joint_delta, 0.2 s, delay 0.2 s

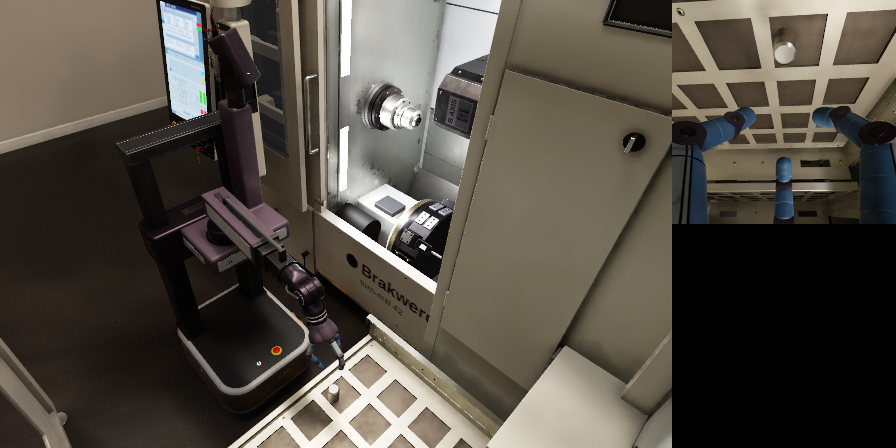R joints 3 20 59 0 -63 -60, 679 -31 208, 45 -2 -89, 49 84 22, 63, tips 0 -40 147, 34 20 146, -34 20 146. Torso joints 528. Camera 1235 -539 1363, -57 53 -63, 68 74 1

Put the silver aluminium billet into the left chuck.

R500500500500500500501t500500500i500500500m500500500 T452
